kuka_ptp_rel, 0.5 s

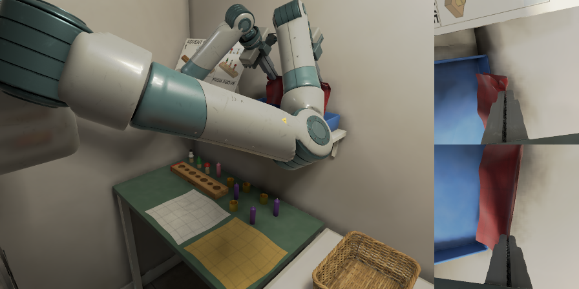R joints 61 24 -33 98 29 -97 -57, 816 -227 539, 72 1 -69, 69 1 72, 2. L joints 60 -15 -28 81 -6 -100 121, 815 -55 538, 72 1 -69, 69 1 72, 2. Torso joints 916. Base. Camera -4 -648 705, 62 67 -41, 74 -68 0

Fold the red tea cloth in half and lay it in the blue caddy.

R: PTP_REL {A1 -0.50, A2 -0.23, A3 -0.23, A4 -1.93, A5 0.44, A6 1.39, A7 -0.71}
R: GRIP(0.0)
L: PTP_REL {A1 -0.17, A2 -0.15, A3 0.37, A4 -2.36, A5 0.10, A6 1.22, A7 -0.34}
L: GRIP(1.5)
